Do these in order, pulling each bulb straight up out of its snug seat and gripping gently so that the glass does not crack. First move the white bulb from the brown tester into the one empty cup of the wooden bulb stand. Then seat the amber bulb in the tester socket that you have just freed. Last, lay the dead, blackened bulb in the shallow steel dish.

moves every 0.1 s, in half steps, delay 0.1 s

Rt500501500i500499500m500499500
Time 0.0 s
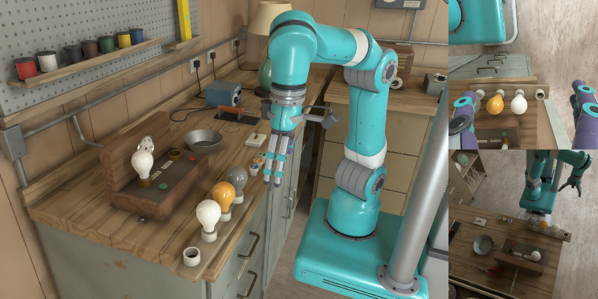C529 R528583392500600500462500408106t500437622i510562623m490562623e577547430

R494502505t500509500i500491500m500491500
R486504512500500503500t500512500i500488500m500488500
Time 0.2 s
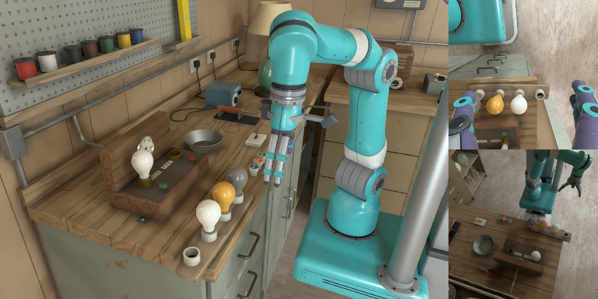C529 R527583392500600500462500408106t500438622i510561623m490561623e577547430

R469508525502498507500t500511499i500489499m500489499
R450510540504496508500t500508499i500491499m500491499
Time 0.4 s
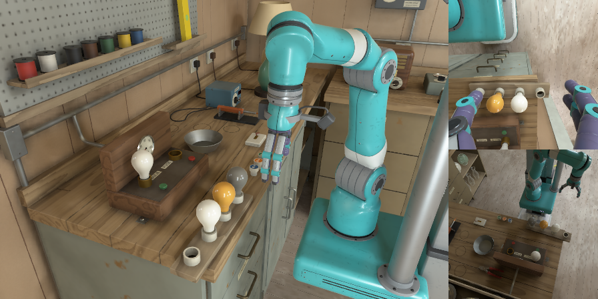C529 R526584393499600500462500408091t500446623i510552624m490552624e576547430

R432514554504496511500t500506500i500496500m500496500
R422518562505496514500t500500501i500497500m500497500
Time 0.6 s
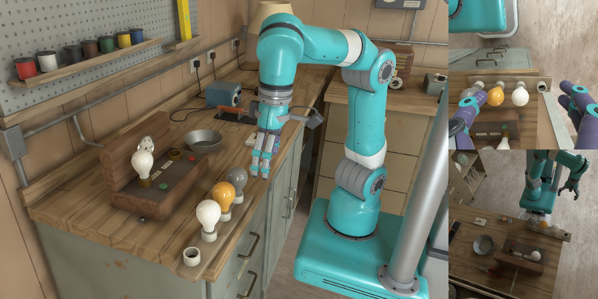C529 R520585398496600501463500407081t500451622i510547623m490547623e576547431

R418520564507496515500t500510502i500488501m500488501
R417520565508494516500t500501500i500499500m500499500
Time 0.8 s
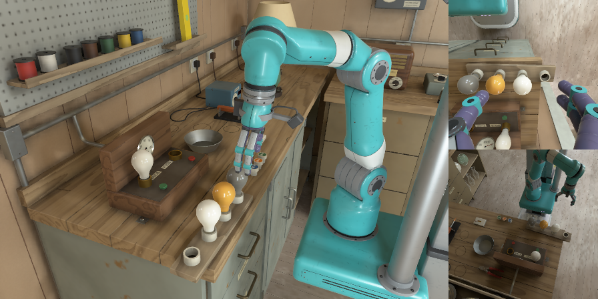C529 R511587404492600503465500406080t500452623i510546623m490546623e574548431

R416518567507494518500t500503500i500497500m500497500
R416518567505496516500t500497499i500505500m500505500
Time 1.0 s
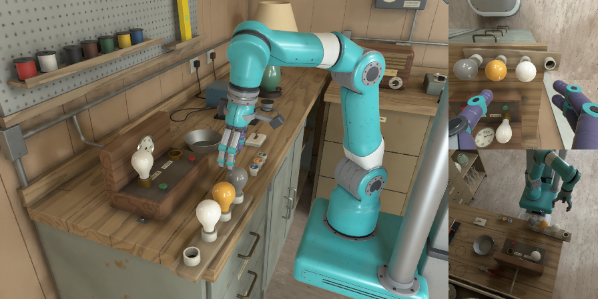C529 R503589411487599505467500406071t500456623i510542624m490542624e571548432

R416518567505496516500
R416520567505494516500
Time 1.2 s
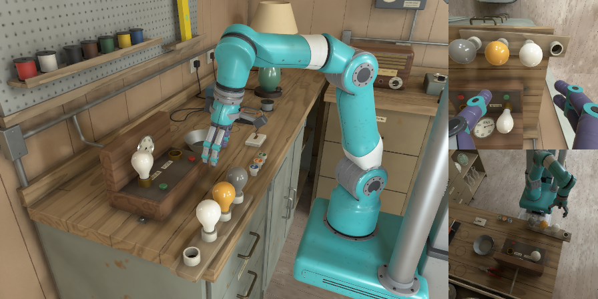C529 R496590417482598506467500405073t500455623i510542624m490542624e567549433

R416520567505494516500
R417518565505496516500
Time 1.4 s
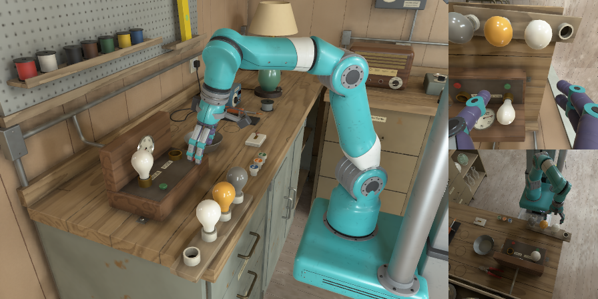C529 R485593425476597507470500405077t500454623i510545624m490545624e563550434

R414518566505496516500
R414520566507496518500
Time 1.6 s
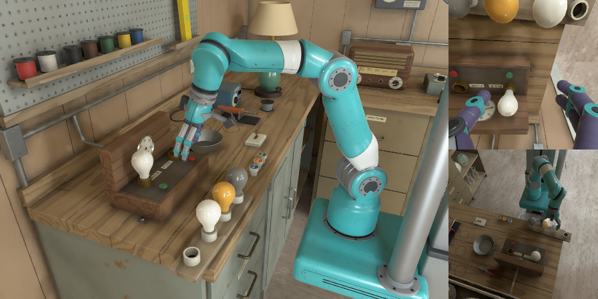C529 R477595432471595509471500404077t500454623i510545624m490545624e559552435

R416520567504494518500
R416518567504494518500
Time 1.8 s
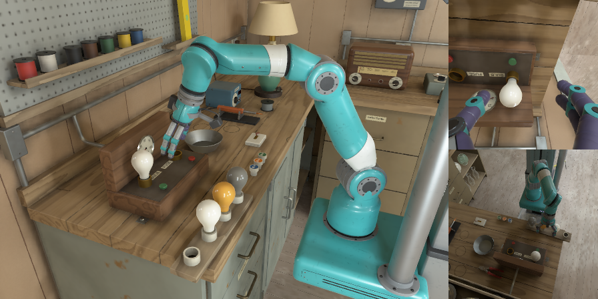C529 R468597439466594510473500404077t500454623i510545624m490545624e553555437

R420524561504496515500
R429534549505498514500
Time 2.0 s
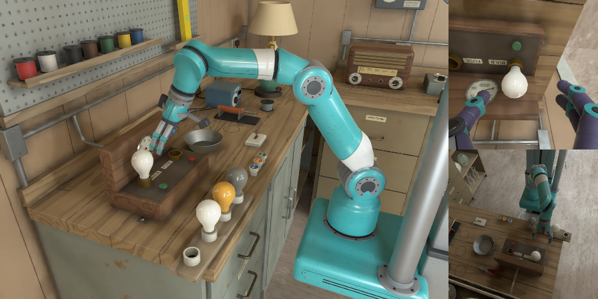C529 R461599444462592510475500403077t500454623i510545624m490545624e548558439

R446534532503498510500
R467528518
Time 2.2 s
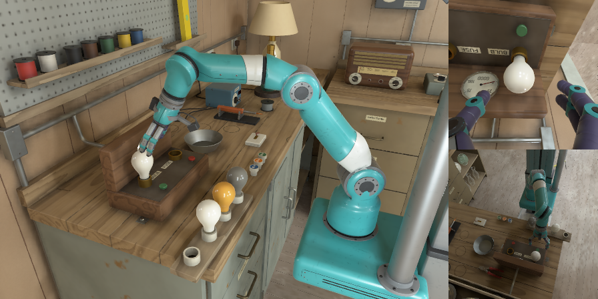C529 R452603451458590511475500403077t500454623i510545624m490545624e543561441

R484518505
R494508501
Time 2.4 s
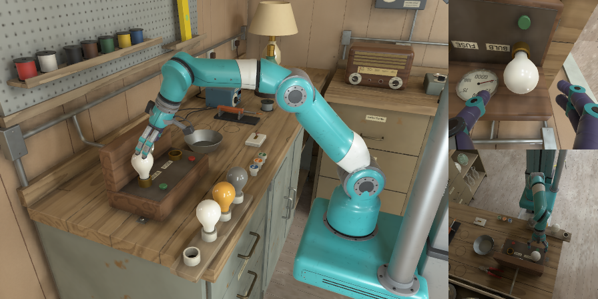C529 R450605452457590511476500403077t500454623i510545624m490545624e540564442

hold
hold
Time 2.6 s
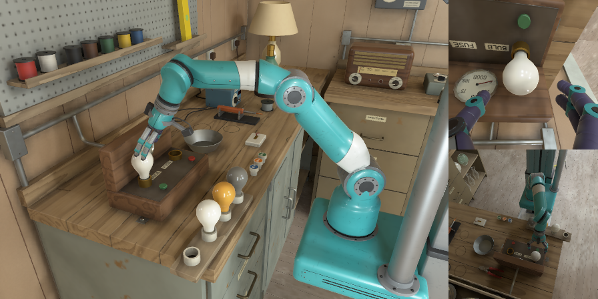C529 R449606452456589511476500403077t500454623i510545624m490545624e539564442

R496510502t500505499i500497499m500497499
R489526504i500491499m500491499
R480544507t500504500i500496500m500496500
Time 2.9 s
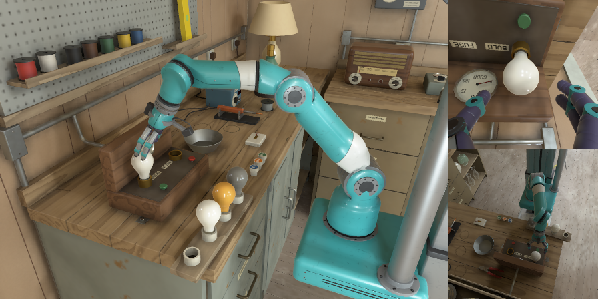C529 R449607452456589511476500403075t500455623i510545624m490545624e539564442

R474556508t500502500i500495500m500495500
R477548508
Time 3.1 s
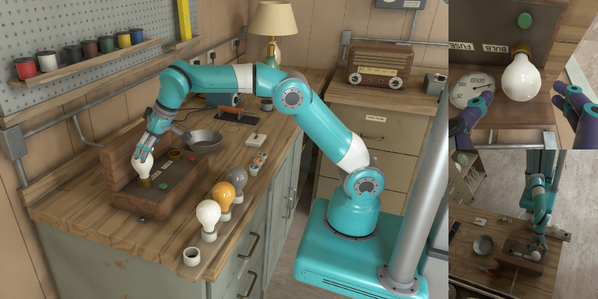C529 R447611453456589511476500403067t500458622i510540623m490540623e538566443

R484534505t500502500
R492516504t500503500
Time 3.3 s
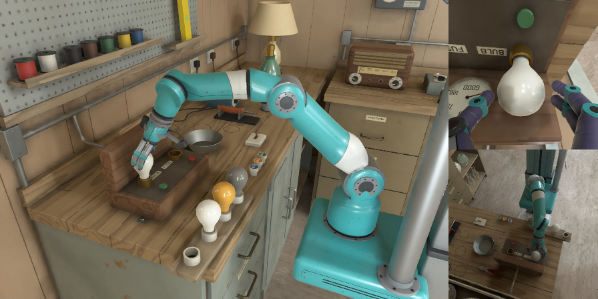C529 R445617454456589511476500403065t500459622i510538623m490538623e535568443

R497506500t500499500i500499500m500499500
Rt500503500i500496500m500496500
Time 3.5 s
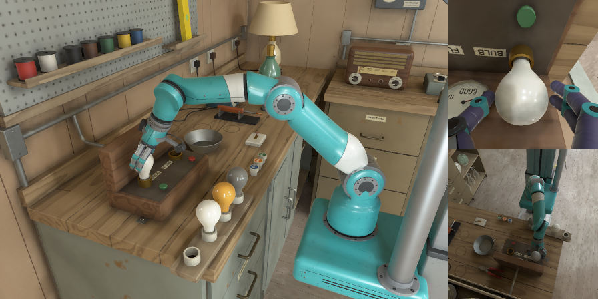C529 R444619454456589511476500403063t500460622i510537623m490537623e534569443

Rt500502500i500499500m500499500
Rt500503500i500498500m500498500
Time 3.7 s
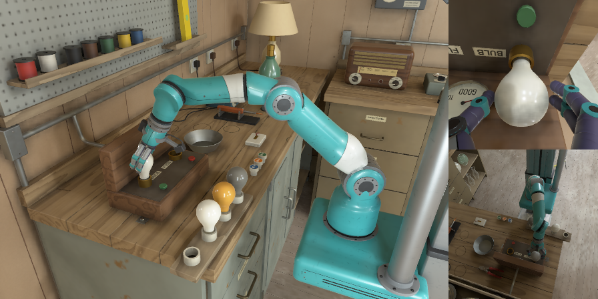C529 R444619454456589511476500403062t500460622i510536623m490536623e534569443

Rt500505500i500495500m500495500
hold
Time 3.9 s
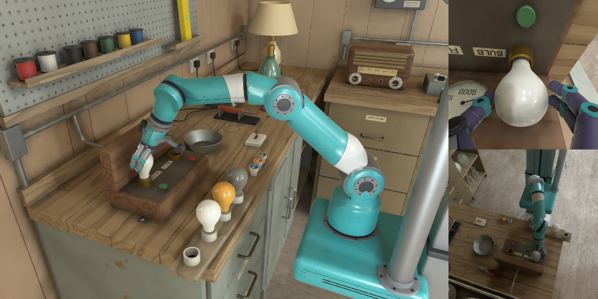C529 R444619454456589511476500403059t500462622i510535623m490535623e534569443

Rt500505500i500495500m500495500
Rt500499500i500499500m500495500
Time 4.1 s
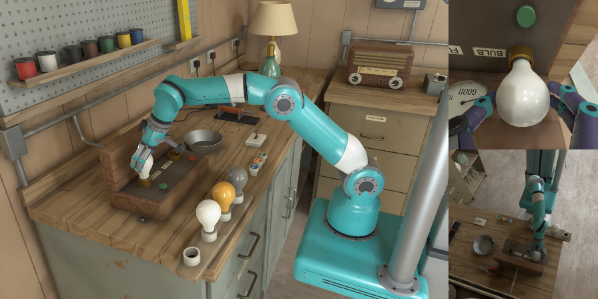C529 R444619454456589511476500403053t500465622i510533623m490532623e534569443

Rt500502500i500498500m500498500
Rt500507499i500496499m500497499
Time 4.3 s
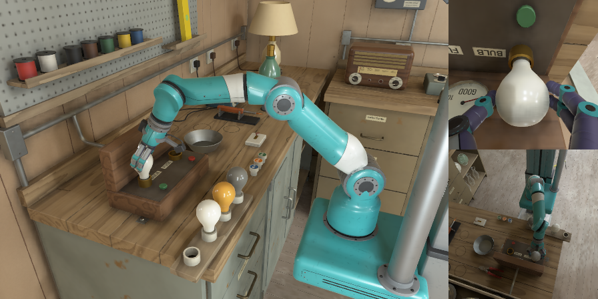C529 R444619454456589511476500403053t500465622i510532623m490531623e534569443

Rt500509499i500495499m500496499
R500498500t500509499i500494499m500495499
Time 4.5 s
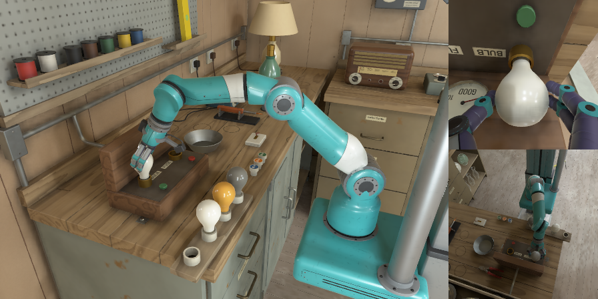C529 R444619454456589511476500403052t500465622i510532623m490531623e534569443

R500488500
R500474500m500494499
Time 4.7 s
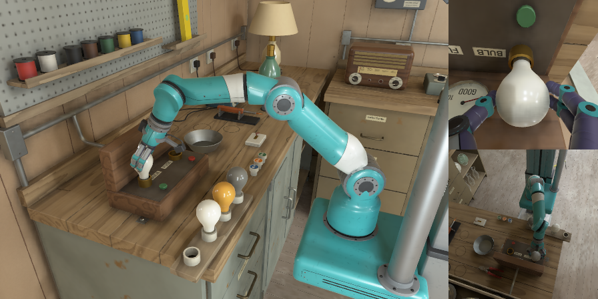C529 R444619454456589511476500403051t500466622i510532623m490531623e534569443

R500450500
R504432495500498500500
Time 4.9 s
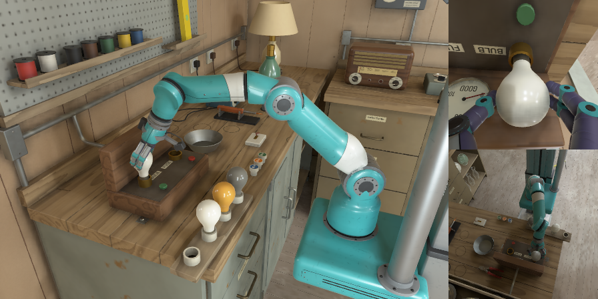C529 R444616454456589511476500403051t500466622i510532623m490531623e534569443

R517434473500492500500
R536450447500484500500
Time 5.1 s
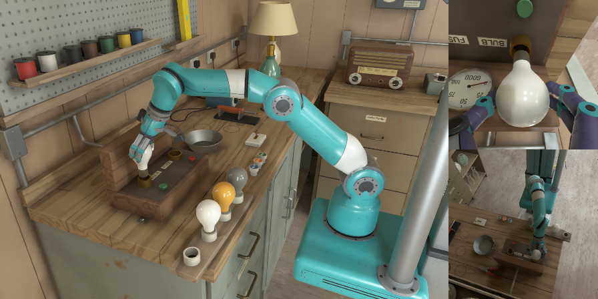C529 R444609454456589511476500403051t500466622i510531623m490531623e534570443

R550478425500476500500
R556502414500472500500
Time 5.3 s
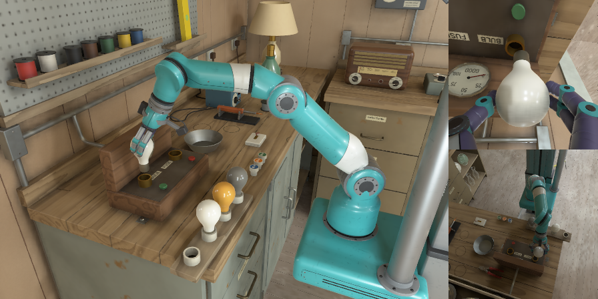C529 R447604449456589508481500402051t500466622i510531623m490531623e537566441

R558516411500472500500
R559518410500472500500
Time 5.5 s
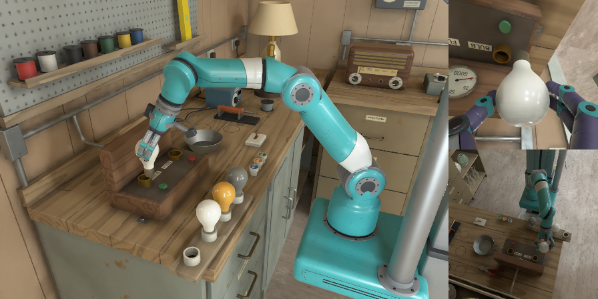C529 R453604440454589504491500400051t500466622i510531623m490531623e544560438

R561518408498472499500
R559518410498472499500
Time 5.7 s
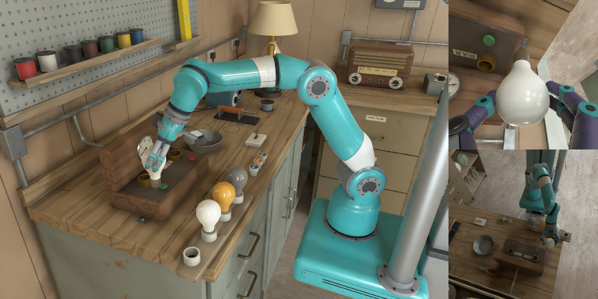C529 R459606430454589500501501400051t500466622i510531623m490531623e551556436

R559516410500472497500
R559516410500472497500
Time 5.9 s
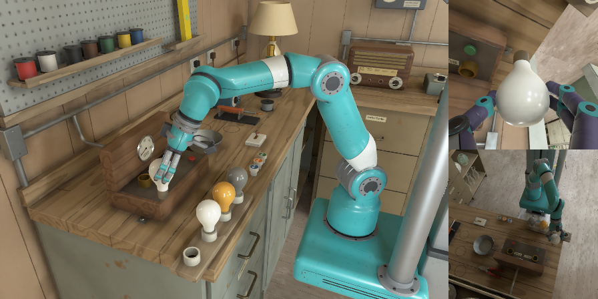C529 R465608421454589495511500401051t500466622i510531623m490531623e556553434

R559516410498470499500
R557520413498472499500
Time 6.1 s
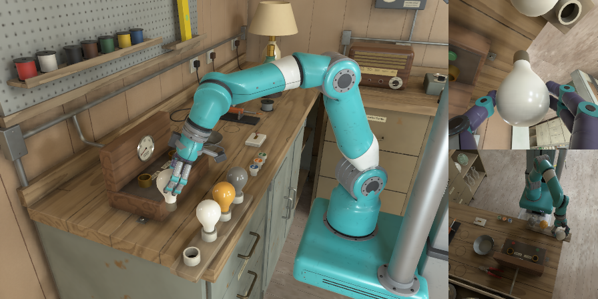C529 R471609411455589491521501402051t500466622i510531623m490531623e560552432

R547532426498476499500
R537544443500480500500
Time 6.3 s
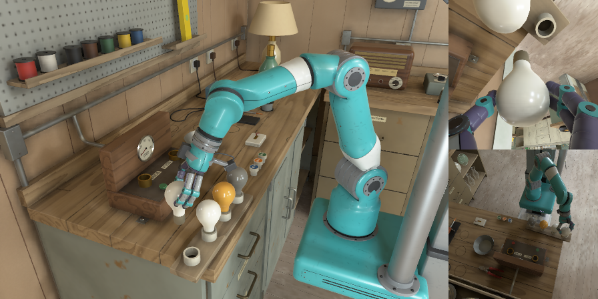C529 R476611404456589487529501404051t500466622i510531623m490531623e563551431

R521542468
R510532487498496499500
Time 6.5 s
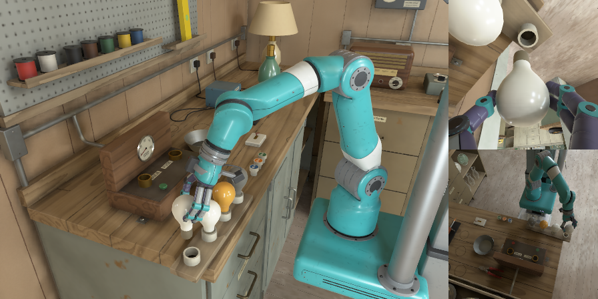C529 R481616395457589483538501407051t500466622i510531623m490531623e565550429

R502518497
hold
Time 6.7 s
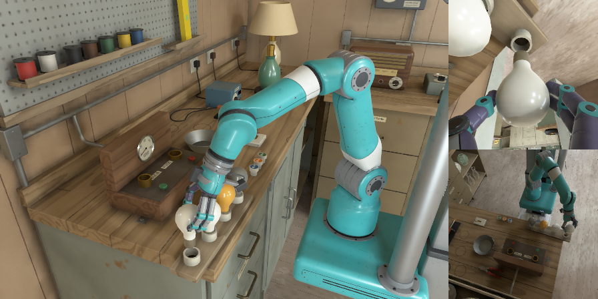C529 R482619394458589482539500408051t500466622i510531623m490531623e564551429

hold
hold
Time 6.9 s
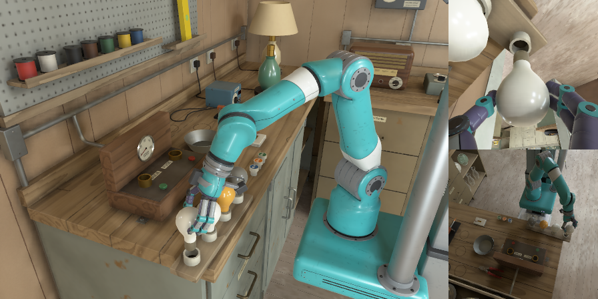C529 R482620394458589482539500408051t500466622i510531623m490531623e564551429

R499510502
R499520504501500498500
